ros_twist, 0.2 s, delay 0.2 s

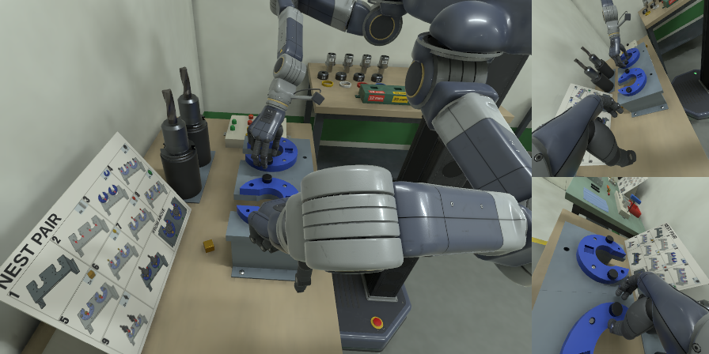R 387 70 170, 0 -1 -100, 50 87 -1, 44, tips 15 17 125, 24 76 125, 6 76 125, -10 40 66, -22 39 59. L 345 478 291, 0 0 -100, -34 94 0, 73, tips 14 -3 124, 24 -90 125, 6 -91 125, -10 -40 66, -21 -39 60. Base. Camera 379 738 656, 1 -77 -64, -100 -5 3

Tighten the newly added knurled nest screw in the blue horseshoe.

right_twist: {linear: {x: 0.002, y: 0.001, z: 0.002}, angular: {x: 0.01, y: -0.04, z: 0.12}}
right_gripper: {position: 0.045}
right_thumb: {thumb_x: 0.000, thumb_y: 0.000, thumb_z: 0.000}
right_index: {index_x: 0.000, index_y: 0.000, index_z: 0.000}
right_middle: {middle_x: 0.000, middle_y: 0.000, middle_z: 0.000}
right_ring: {ring_x: 0.000, ring_y: 0.000, ring_z: 0.000}
right_little: {little_x: 0.000, little_y: 0.000, little_z: 0.000}
left_twist: {linear: {x: 0.000, y: 0.000, z: 0.000}, angular: {x: 0.00, y: 0.00, z: 0.00}}
left_gripper: {position: 0.073}
left_thumb: {thumb_x: 0.000, thumb_y: 0.000, thumb_z: 0.000}
left_index: {index_x: 0.000, index_y: 0.000, index_z: 0.000}
left_middle: {middle_x: 0.000, middle_y: 0.000, middle_z: 0.000}
left_ring: {ring_x: 0.000, ring_y: 0.000, ring_z: 0.000}
left_little: {little_x: 0.000, little_y: 0.000, little_z: 0.000}
cmd_vel: {linear: {x: 0.000, y: 0.000}, angular: {z: 0.00}}
